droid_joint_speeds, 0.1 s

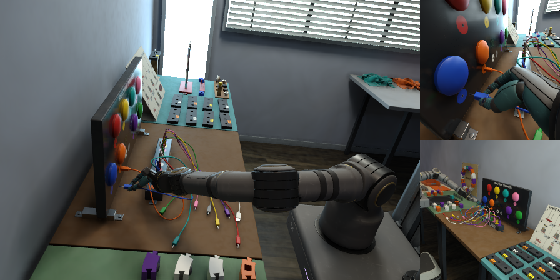R joints -29 79 -59 90 163 9 -28, 640 -202 96, 76 2 -64, 2 -100 0, 1, tips 13 29 104, 14 48 105, 5 38 53. Torso joints 588. Base. Camera 477 619 734, -6 -88 -48, -99 1 12

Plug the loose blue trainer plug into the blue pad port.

[0.05, 0.01, 0.02, -0.09, -0.05, -0.04, 0.03, 1.00, 0.000, 0.000, 0.000, 0.000, 0.000, 0.000, 0.000, 0.000, 0.000, 0.000, 0.000, 0.000, 0.00]
